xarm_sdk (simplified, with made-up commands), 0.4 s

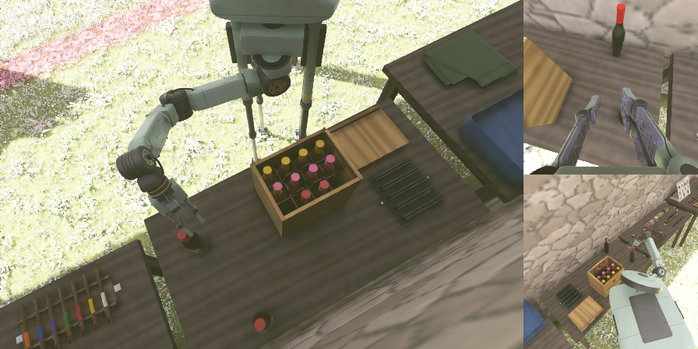R 795 -177 1042, 37 42 -83, 74 -67 0, 34. Base. Camera 960 98 1860, -38 -10 -92, -12 99 -6
arm.set_servo_cartesian([795.3, -177.3, 1042.1, -179.7, -34.1, 47.7])
arm.set_gripper_position(240)
base.move(0.0, 0.0, 0.0)

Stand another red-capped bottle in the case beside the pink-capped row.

arm.set_servo_cartesian([817.9, -226.7, 1023.1, -180.2, -33.9, 47.8])
base.move(0.0, -0.1, 0.0)
